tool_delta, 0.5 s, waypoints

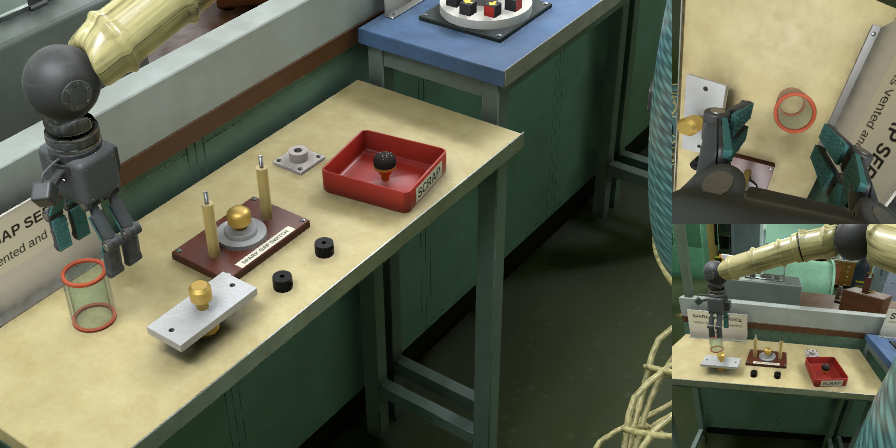R -345 812 1126, 0 100 0, -78 0 63, 85. Base. Camera 918, -3 58 82, 100 6 0

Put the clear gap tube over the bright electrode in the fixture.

R517506504500500501487 B500500500
